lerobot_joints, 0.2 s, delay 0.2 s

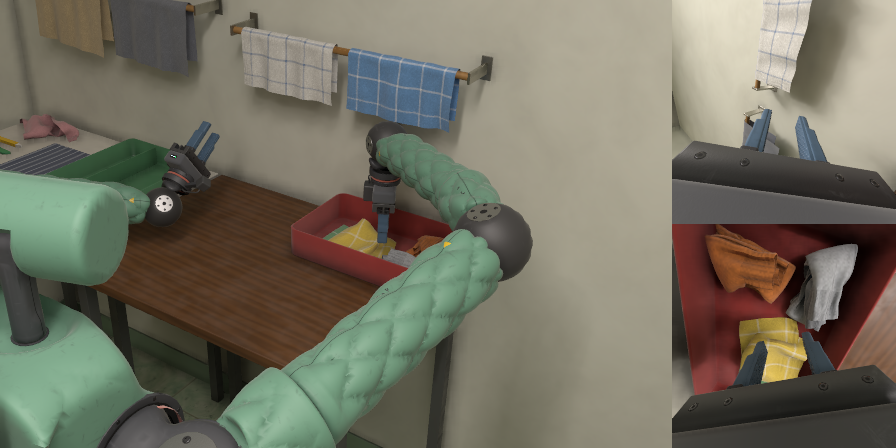R joints 106 17 -106 72 -72 84 -65, 925 14 80, 0 0 -100, -88 -47 0, 50. L joints 99 70 -111 112 -53 -63 41, 856 445 228, 82 2 58, 58 1 -82, 35. Torso joints 456. Camera -357 -710 903, 73 48 -48, 56 -83 2
{"right_j1.pos": 105.7, "right_j2.pos": 16.5, "right_j3.pos": -106.1, "right_j4.pos": 72.0, "right_j5.pos": -72.5, "right_j6.pos": 83.7, "right_j7.pos": -65.4, "right_grip.pos": 45, "left_j1.pos": 98.9, "left_j2.pos": 69.6, "left_j3.pos": -110.6, "left_j4.pos": 112.0, "left_j5.pos": -53.3, "left_j6.pos": -63.4, "left_j7.pos": 41.4, "left_grip.pos": 32, "t1.pos": 455.7}

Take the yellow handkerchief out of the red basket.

{"right_j1.pos": 104.8, "right_j2.pos": 16.5, "right_j3.pos": -107.3, "right_j4.pos": 71.9, "right_j5.pos": -72.5, "right_j6.pos": 82.1, "right_j7.pos": -53.9, "right_grip.pos": 45, "left_j1.pos": 98.9, "left_j2.pos": 69.6, "left_j3.pos": -110.6, "left_j4.pos": 112.0, "left_j5.pos": -53.3, "left_j6.pos": -63.4, "left_j7.pos": 41.5, "left_grip.pos": 32, "t1.pos": 455.7}
